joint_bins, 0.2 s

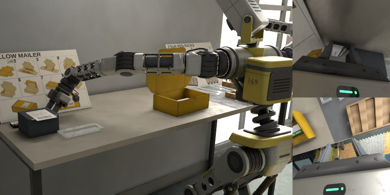R joints 147 68 -114 135 -64 93 60, 297 -239 223, 17 1 -99, 7 -100 0, 65. L joints 89 60 -119 38 -105 64 -94, 444 727 17, -6 59 -81, -99 -12 -1, 50. Torso joints 305. Base. Camera -903 1041 474, 83 -49 -26, -50 -86 4

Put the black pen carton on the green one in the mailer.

128 128 128 128 128 128 128 151 135 133 125 148 120 134 143 98 128 128 128 128
